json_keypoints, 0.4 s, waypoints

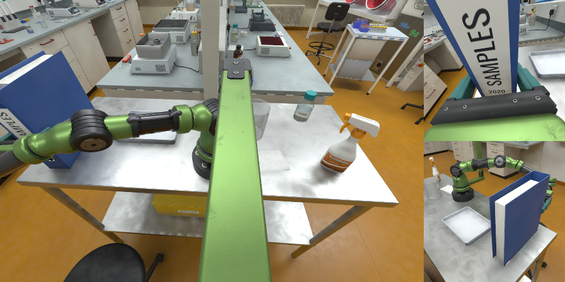R 577 46 159, 16 -97 -19, -99 -16 0, 83. Camera -15 420 548, 4 -69 -72, -100 -6 0
{"arm": {"points": [558.5, 162.7, 181.4, 628.1, 54.6, 158.6, 526.6, 38.2, 158.7]}}

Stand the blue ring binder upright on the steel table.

{"arm": {"points": [560.3, 161.8, 186.4, 635.3, 55.6, 159.4, 523.1, 37.3, 159.0]}}
